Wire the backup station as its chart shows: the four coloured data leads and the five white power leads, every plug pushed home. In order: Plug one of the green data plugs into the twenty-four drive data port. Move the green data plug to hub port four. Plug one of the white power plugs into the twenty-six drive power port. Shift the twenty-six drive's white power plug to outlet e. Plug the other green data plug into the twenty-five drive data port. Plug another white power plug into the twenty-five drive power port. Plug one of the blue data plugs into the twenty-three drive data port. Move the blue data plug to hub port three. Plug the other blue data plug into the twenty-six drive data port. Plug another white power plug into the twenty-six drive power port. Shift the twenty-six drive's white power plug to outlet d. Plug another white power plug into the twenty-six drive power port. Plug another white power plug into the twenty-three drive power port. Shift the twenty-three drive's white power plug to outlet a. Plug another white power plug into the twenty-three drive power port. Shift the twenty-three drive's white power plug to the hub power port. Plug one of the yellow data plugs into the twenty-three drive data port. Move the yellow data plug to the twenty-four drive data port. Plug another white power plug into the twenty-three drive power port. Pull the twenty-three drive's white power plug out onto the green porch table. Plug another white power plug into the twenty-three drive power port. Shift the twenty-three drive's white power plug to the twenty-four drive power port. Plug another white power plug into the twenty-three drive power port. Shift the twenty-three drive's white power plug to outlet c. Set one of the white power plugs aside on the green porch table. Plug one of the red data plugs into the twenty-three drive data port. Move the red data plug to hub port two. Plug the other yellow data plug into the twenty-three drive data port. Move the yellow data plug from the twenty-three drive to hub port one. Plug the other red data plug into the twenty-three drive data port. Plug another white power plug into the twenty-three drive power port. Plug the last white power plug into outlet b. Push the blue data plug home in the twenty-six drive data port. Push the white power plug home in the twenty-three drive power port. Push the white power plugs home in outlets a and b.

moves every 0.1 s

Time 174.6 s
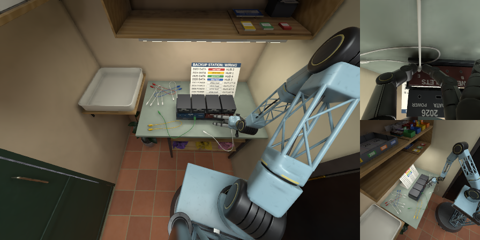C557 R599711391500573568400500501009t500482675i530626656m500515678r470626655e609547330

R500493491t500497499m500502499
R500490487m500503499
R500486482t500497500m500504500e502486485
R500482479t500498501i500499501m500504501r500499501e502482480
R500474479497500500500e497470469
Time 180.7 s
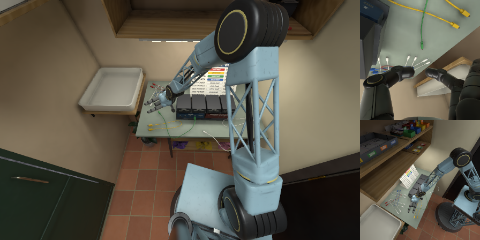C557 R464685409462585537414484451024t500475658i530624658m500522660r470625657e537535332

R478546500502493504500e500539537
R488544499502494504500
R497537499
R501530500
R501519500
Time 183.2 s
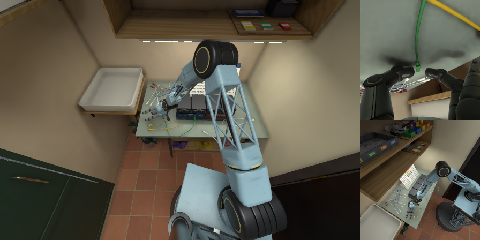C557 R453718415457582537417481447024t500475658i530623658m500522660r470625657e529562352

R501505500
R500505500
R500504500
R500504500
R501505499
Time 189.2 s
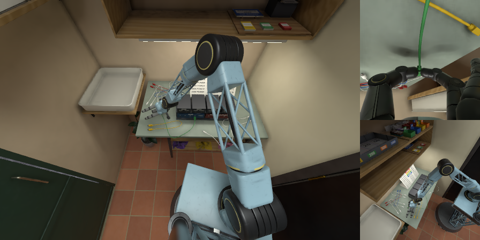C557 R454710414458582537417481448004t500484657i530623659m500511659r470625656e529556348

hold
hold
R502495499502502500500
R504489497505505500500
R505484495509509500500e470480476
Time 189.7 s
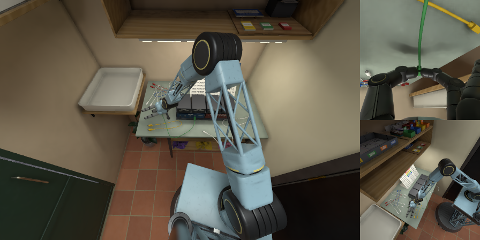C557 R455708413459581543415483451004t500484657i530626656m500511659r470626656e526553346

R506480493512513501500e465479471
R511466490514517504500e474472467
R515451485514518508500e489465464
R520442479511515512500e512461468
R524445476506511515500e530463474
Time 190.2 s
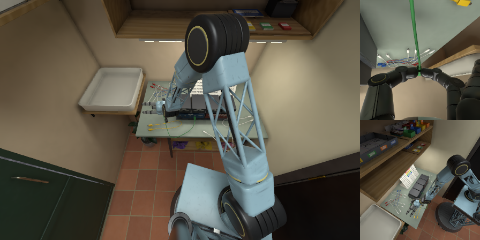C557 R462686407464564568407478471004t500484657i530626656m500511659r470626656e520538331

R531457473502507518500e535468479
R538469469500504520500e531476483
R543483469498501521500e527486492
R545493473496499522500e524496502
R546502479495499521500e524505512
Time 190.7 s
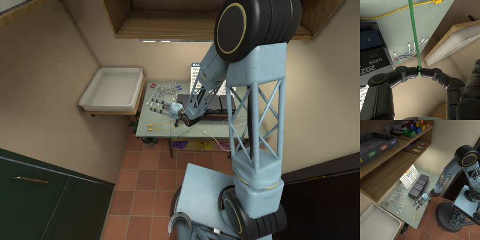C557 R482674393447551568419446477003t500484657i530626656m500511659r470626655e535527324

R544505483495498519500e532511520
R543507486495498517500
R545508489494498517500
R547510490494498517500
R550511491494498518500
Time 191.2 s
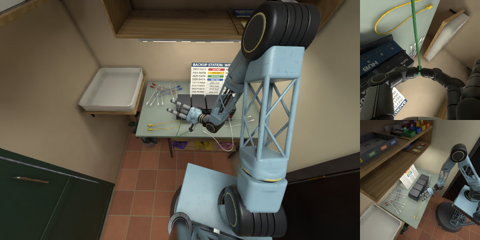C557 R501677387434541563436425481003t500484657i530626656m500511659r470626655e556534334

R553513493494498518500
R557514494494497519500
R560516494494497520500
R563517493493498522500e567546517
R564518493493499522500e565549513
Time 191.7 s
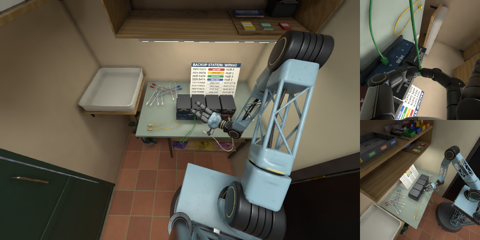C557 R533684383420521557469405490003t500484657i530626656m500511659r470626655e587553345

R562517493493499522500e563551508
R558517495493499522500e559551504
R547520501494499520500e548550504
R534521509495500517500e535548505
R518520516497500511500
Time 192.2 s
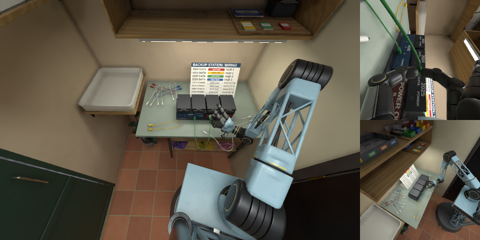C557 R557693384417499555502400501003t500484657i530626656m500511659r470626655e613577348

R508517518
R501511513
hold
hold
hold
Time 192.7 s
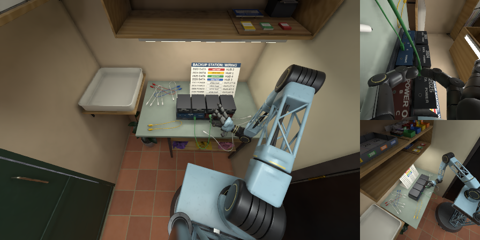C557 R557697388417498555504400501003t500484657i530626656m500511659r470626655e615584350

hold
hold
R501498506500502500500
R501497511501503500500
R501497509
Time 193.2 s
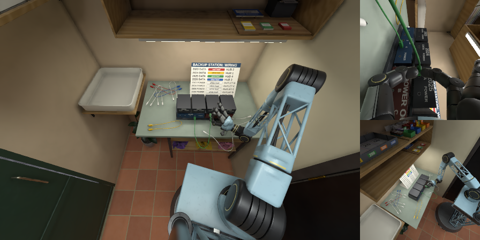C557 R558696391418497557504400500003t500484657i530626656m500511659r470626655e615583350

R500499504
hold
hold
hold
R500501501499500506500
R500501502498500511500
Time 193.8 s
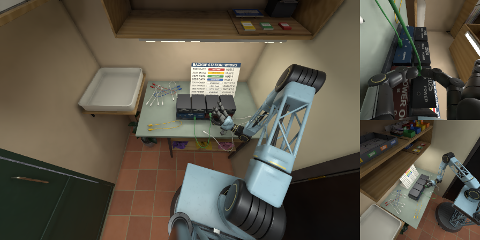C557 R558696392418495557506400500003t500484657i530626656m500511659r470626655e616584350

R501502503498500509500
R500500504
R499499505
R500500507
R500500508
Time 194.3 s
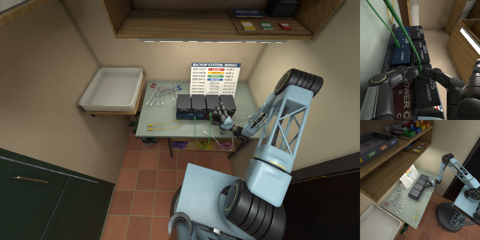C557 R558696393419490557514401502004t500484657i530626656m500511659r470626655e618589350

hold
hold
hold
R500500505503500501500
R501501504504500501500
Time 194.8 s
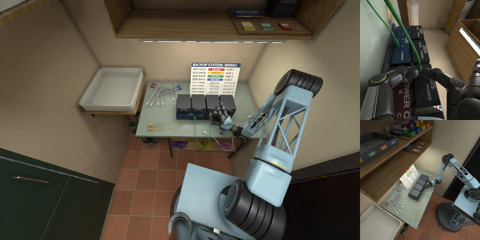C557 R558696393419488557515401501004t500484657i530626656m500511659r470626655e618589350

hold
R501500505
R500500507501500500500
R500500509
R500500512
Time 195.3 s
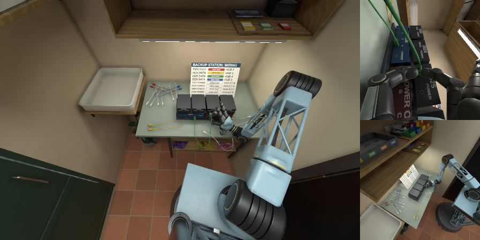C557 R558697394419487557515401499004t500484657i530626656m500511658r470626655e619591351

R500499514
hold
R499499507
hold
hold
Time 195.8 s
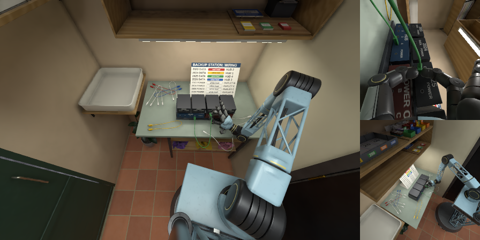C557 R559697396419487557515401499004t500484656i530626656m500511659r470626655e618591351

R496499504500503495500
R494498503499505492500
R495498503499504493500
R497499504
R497500506
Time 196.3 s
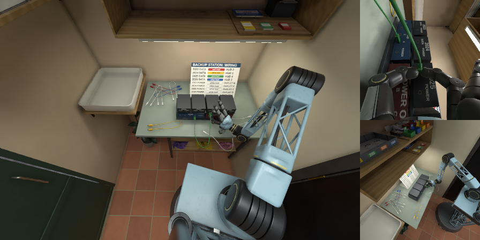C557 R558696396421494562507400499004t500485656i530626656m500511659r470626655e616586350

R497500507
R497500510
R497501512
R496501510
hold
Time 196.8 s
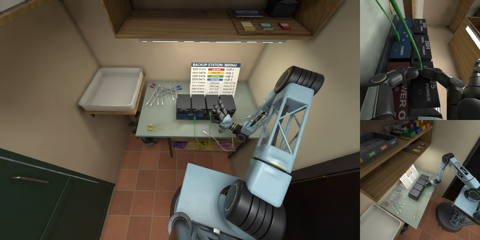C557 R558696398421494561507400499004t500485656i530626656m500511659r470626655e616586350

R497500505
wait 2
R497500506
R497500508
R497500510
R497500511
R497500513
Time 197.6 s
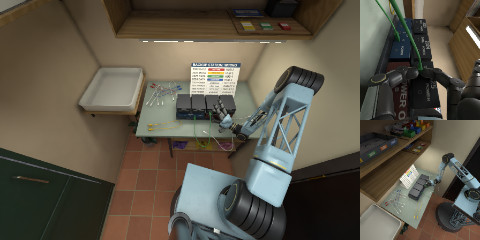C557 R558696398421494561507400500004t500485656i530626656m500512658r470626655e616586351

R497500514
R497500515
hold
R497500512
R497500509
R497500507500500500500
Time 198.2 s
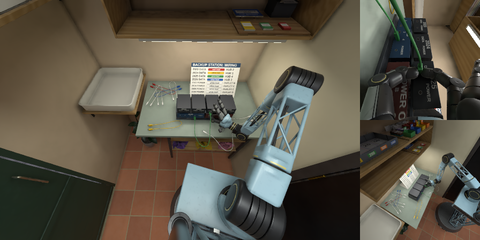C557 R558696399421494562507400500004t500485656i530626656m500512658r470626655e616586351

R497500505
hold
R497500505
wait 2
R498500506
R498500508
R499500510
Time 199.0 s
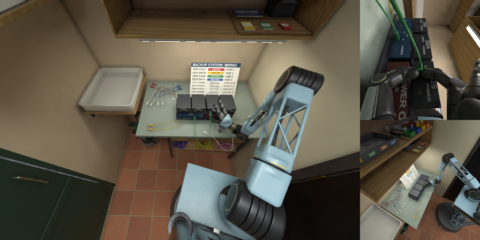C557 R558696399422494562508400500004t500485656i530626656m500512659r470626655e616586351

R500499512
R500499513
R500498513
R500500514
R499501514
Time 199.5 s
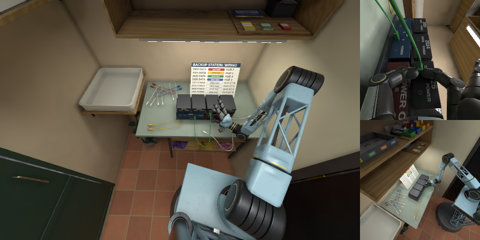C556 R558696399421494562508400500004t500485655i530626656m500512658r470626655e616586351

R499501515
R498500515
R500500516
R502500516t500514492
R501500517
R500500517
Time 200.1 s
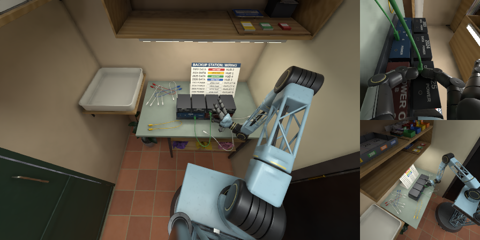C556 R558696400422494562508400500004t500484655i530626656m500512658r470626655e616586351

Rt500514493
R500500514
R499500510
R499500508
R499500505
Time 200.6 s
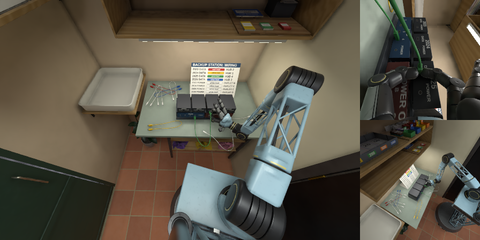C557 R558696400422494562508400500004t500484655i530626656m500511658r470626655e616586351

R499500503
R499500501
R499500501
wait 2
R499500501t500508496m500484491
R499500500t500501500m500498500
Rt500499500m500500501
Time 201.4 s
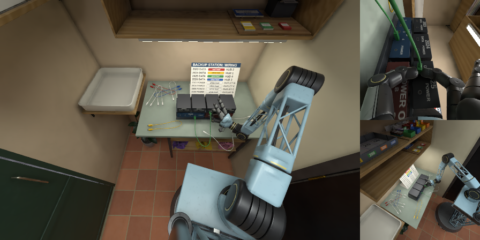C557 R558696399422494562507400500004t500484656i530626656m500511659r470626655e616585350

Rm500501500
R499500498t500499500
R500500495m500501499
R503501490t500495500m500504500
R506501485t500491501i500499501m500510500r500499501
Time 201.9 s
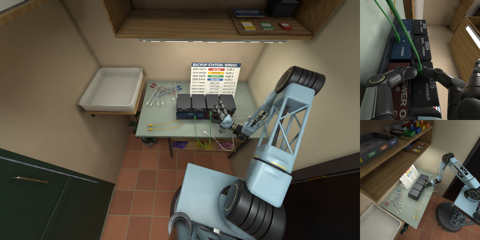C557 R559696396422494562507400500011t500480656i530626656m500515659r470626655e617585350

R509501478m500510500
R510500474t500496501m500506500
R510500474t500500501r500499501
R509501477m500499501
R505501487e503502499
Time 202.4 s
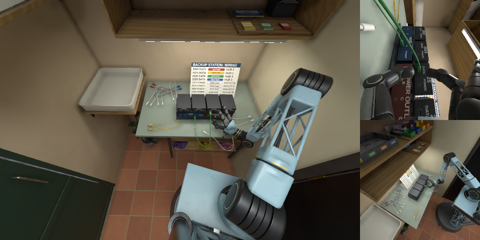C557 R564697385422494562507400500024t500475658i530625656m500522660r470625657e621586347

Re499501501
hold
R500500500
Rm500501500
Rt500493508m500508507
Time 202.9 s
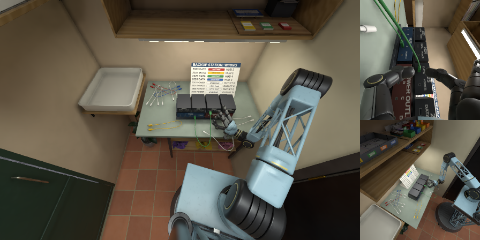C557 R564697384421494562507400500023t500476658i530625656m500522660r470625657e621586347

Rt500473519m500529518
Rt500447520m500547519
Rt500444512m500554511
Rt500455501m500538502
Rt500475496m500525497
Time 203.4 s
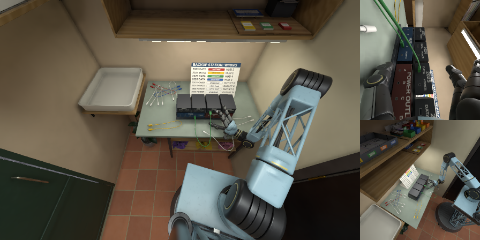C557 R564697384421494562507400500144t500415678i530625656m500582680r470625657e621586347

Rt500488497
hold
Rt500502499m500500498
Rt500500499m500490503
Rt500500497m500480506
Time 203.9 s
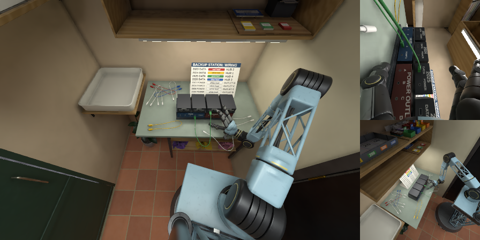C557 R564697384421494562507400500152t500411676i530625656m500587678r470625657e621586347

Rt500506501m500480505
Rt500530509m500480504
Rt500530509m500480503
Rt500529507m500480502
Rt500518502m500480501
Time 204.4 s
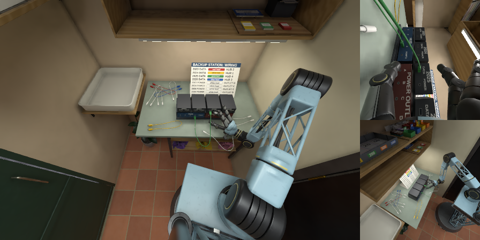C557 R564697384421494562507400500091t500439684i530625656m500553685r470625657e621586347

Rt500512500m500484499
Rt500510499m500488499
Rt500511498m500491498
Rt500513498m500492498
Rt500513497m500494498
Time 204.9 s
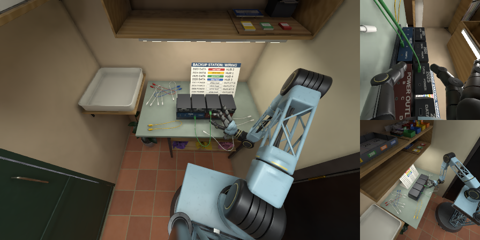C557 R564697384421494562507400500058t500455682i530625656m500536683r470625657e621586347

R500499500500500499500t500526493m500482495
R497496502500503496500t500519494m500487496
R494492505500505492500t500511495m500493496
R493490507500507486500
R493490508499507481500t500499499
